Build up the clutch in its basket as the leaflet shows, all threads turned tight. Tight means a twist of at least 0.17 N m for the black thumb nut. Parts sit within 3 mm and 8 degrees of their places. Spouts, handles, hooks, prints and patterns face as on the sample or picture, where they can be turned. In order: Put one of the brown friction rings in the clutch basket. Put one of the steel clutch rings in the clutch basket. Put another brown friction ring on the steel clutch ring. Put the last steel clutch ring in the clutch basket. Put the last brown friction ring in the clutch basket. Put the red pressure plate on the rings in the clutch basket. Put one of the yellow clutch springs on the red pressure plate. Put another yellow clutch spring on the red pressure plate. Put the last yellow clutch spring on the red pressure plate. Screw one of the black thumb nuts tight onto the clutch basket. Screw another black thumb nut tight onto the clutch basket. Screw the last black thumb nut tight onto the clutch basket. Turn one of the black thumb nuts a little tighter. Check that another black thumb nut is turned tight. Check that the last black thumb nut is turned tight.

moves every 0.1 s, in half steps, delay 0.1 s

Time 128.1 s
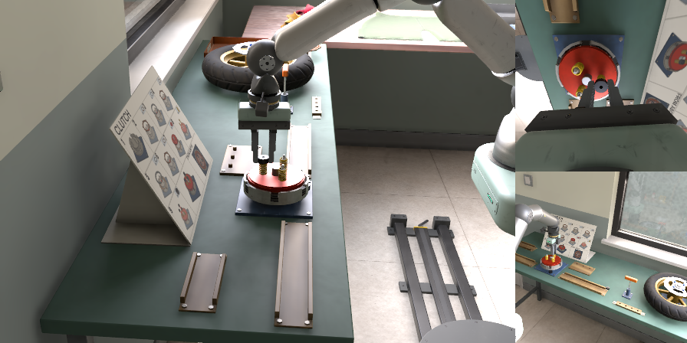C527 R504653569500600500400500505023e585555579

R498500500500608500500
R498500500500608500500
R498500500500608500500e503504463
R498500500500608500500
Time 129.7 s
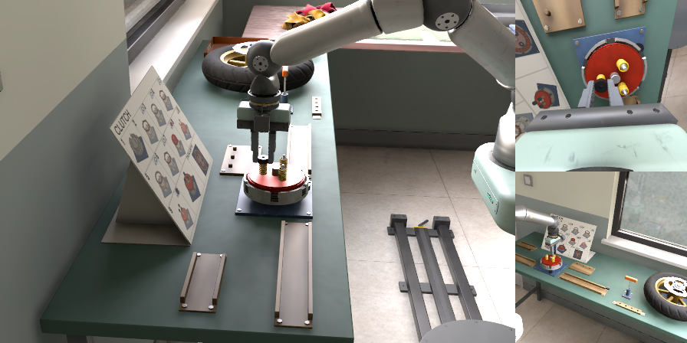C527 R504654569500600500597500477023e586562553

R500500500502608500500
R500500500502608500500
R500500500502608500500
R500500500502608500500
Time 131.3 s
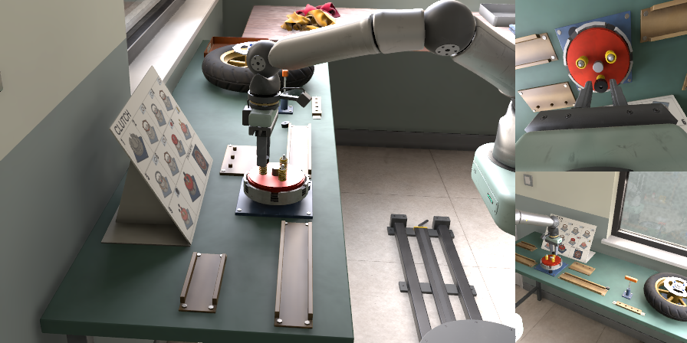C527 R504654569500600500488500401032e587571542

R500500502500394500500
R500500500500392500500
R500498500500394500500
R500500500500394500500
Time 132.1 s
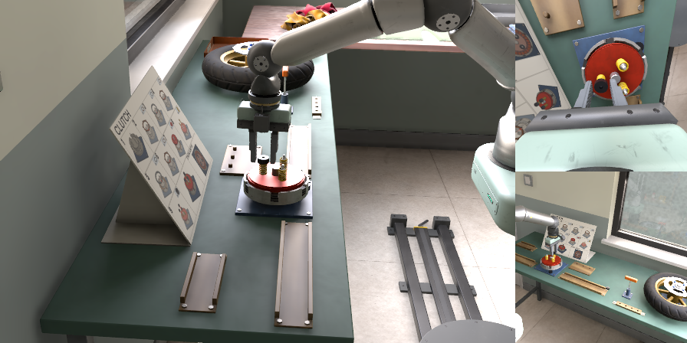C527 R504654569500600500600500494032e587563552

R500500502500392498500
R500500500500392498500
R500498500500392500500
R500500500500394500500e499488524
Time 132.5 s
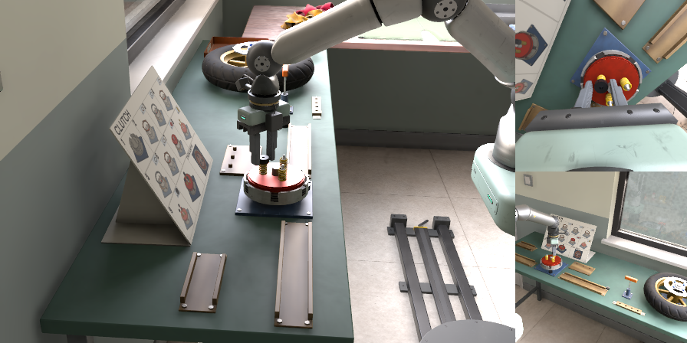C527 R504654570500600500571500570032e586559559

R500500500500394500500
R500500498500392500500
R500500500500392500500
R500500500500392498500
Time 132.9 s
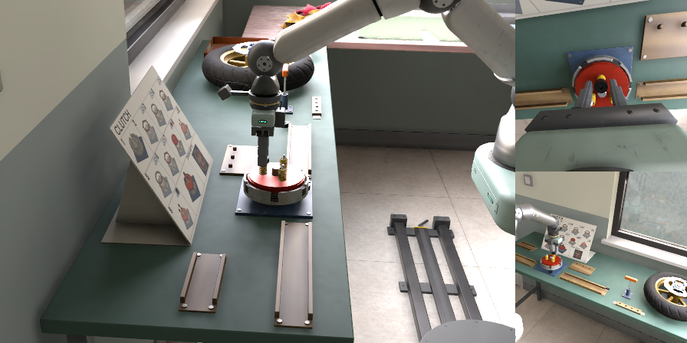C527 R504654569499600500496500600032e586557565

R500500500500392498500
R500500500500392500500
R500500500500394500500e499498524
R500500500498394500500
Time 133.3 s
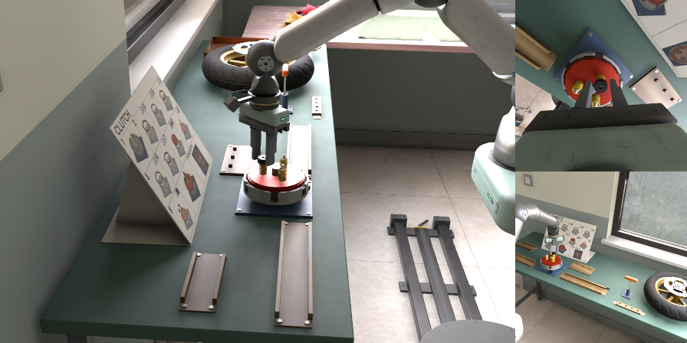C527 R504653570500600500423500564032e585556573

R500500500498392500500
R500500502500400500500
R500500498500438500500
hold
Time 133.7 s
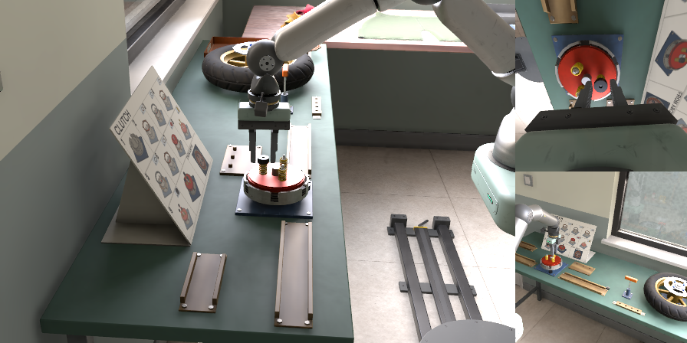C527 R504653570500600499400500494032e585555579

R500500500500498500500
R500502500500500500481
hold
hold
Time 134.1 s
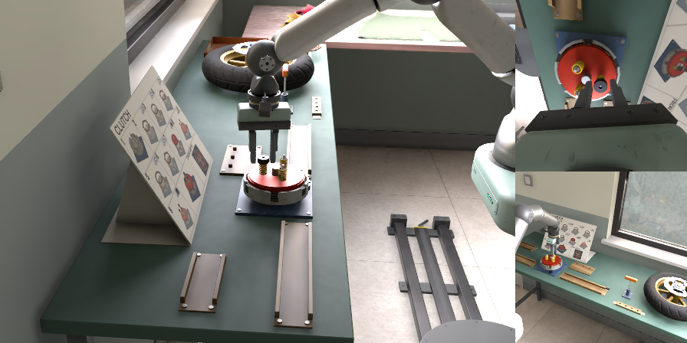C527 R504654569500600499401500490024e585556580

hold
R500500500500508500500
R500500500500548500500
R500500500500588500500
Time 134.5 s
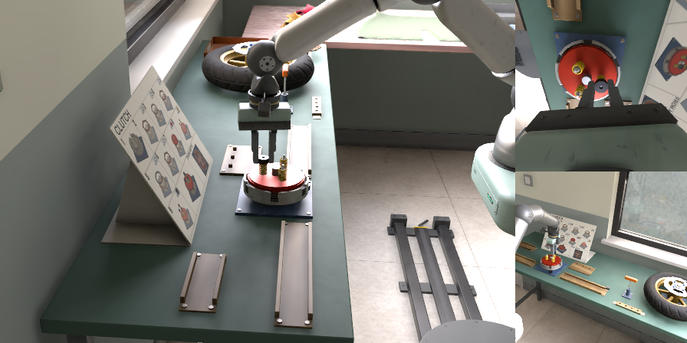C527 R504654569500600499400500498023e585556580

R498500500500604500500
R498500500502608500500e503502461
R498500500502608500500
R498500500500608500500
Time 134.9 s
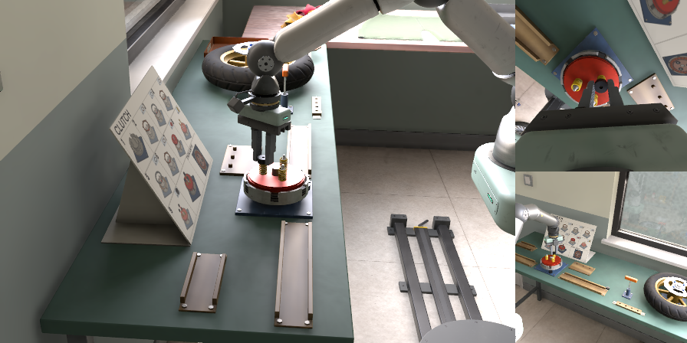C527 R504654569500600500429500570023e585556573

R498500500500608500500
R498500500500608500500
R498500500502608500500
R498500500502608500500
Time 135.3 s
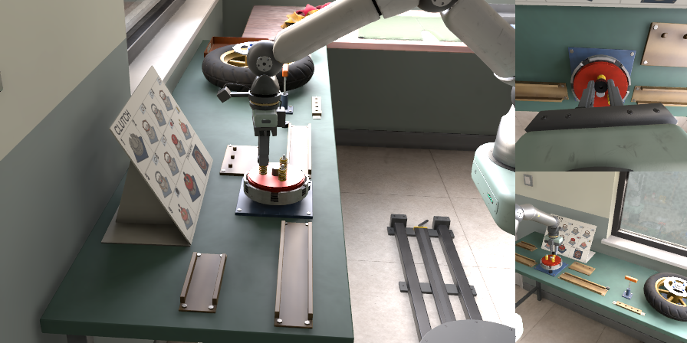C527 R504654569500600500504500600023e586557567

R498500500502606502500e505512463
R498500500502608502500
R498500500500608500500
R498500500500608500500
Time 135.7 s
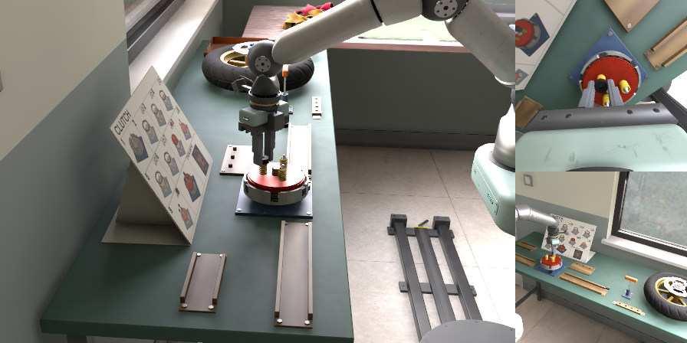C527 R504654569500600500577500564023e586559560

R498500500502608500500
R500500500502608500500
R500500500502608500500e501518466
R500500500500608500500
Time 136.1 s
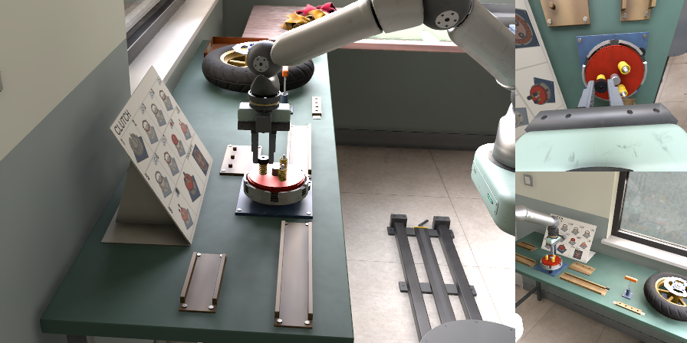C527 R504654569500600500599500486023e587562554

R498500500500608500500
R498498500502606500500
R500498500502608500500e500524470
R500498500500608502500
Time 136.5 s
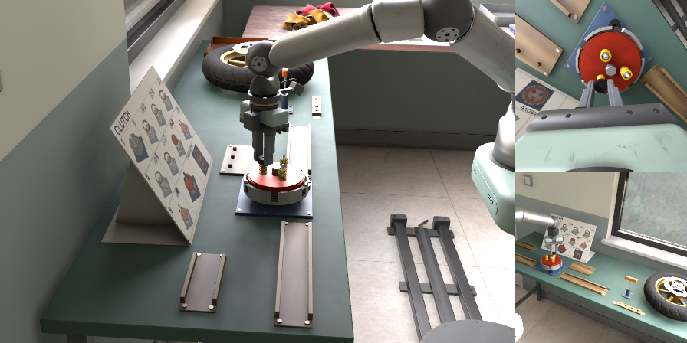C527 R504654569501600500557500418023e586566547

R498498500500608502500
R498498500502600500500
R498498500502562500500
hold
